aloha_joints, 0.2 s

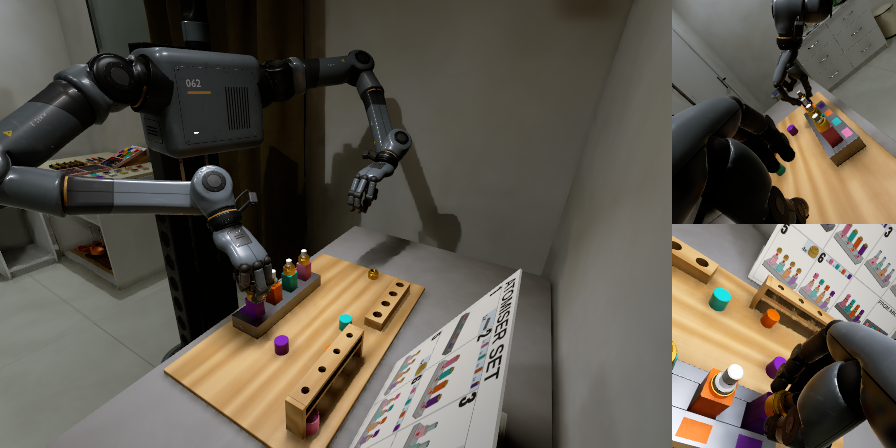R joints 19 63 -60 132 7 -72 82, 452 -162 99, 0 0 -100, 100 -6 0, 20, tips 15 28 123, 25 63 124, 6 64 125, -14 43 57. L joints 79 91 -119 112 -2 39 56, 446 195 182, 5 -33 -94, -12 93 -34, 36, tips 17 -20 123, 26 -73 125, 6 -72 124, -13 -40 67. Torso joints 705. Camera 925 -482 493, -58 70 -40, 76 65 4
[1.375, 1.596, -2.071, 1.949, -0.036, 0.685, 0.982, 0.37, 0.017, -0.020, 0.123, 0.026, -0.073, 0.125, 0.006, -0.072, 0.124, -0.013, -0.040, 0.067, 0.328, 1.104, -1.051, 2.305, 0.127, -1.263, 1.426, 0.20, 0.015, 0.028, 0.123, 0.025, 0.063, 0.124, 0.006, 0.064, 0.125, -0.014, 0.043, 0.057, 0.705]

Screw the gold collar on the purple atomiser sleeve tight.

[1.375, 1.595, -2.071, 1.949, -0.036, 0.685, 0.982, 0.37, 0.017, -0.020, 0.123, 0.026, -0.073, 0.125, 0.006, -0.072, 0.124, -0.013, -0.040, 0.067, 0.328, 1.103, -1.050, 2.304, 0.129, -1.266, 1.427, 0.22, 0.015, 0.027, 0.123, 0.025, 0.064, 0.124, 0.006, 0.065, 0.125, -0.013, 0.043, 0.057, 0.705]
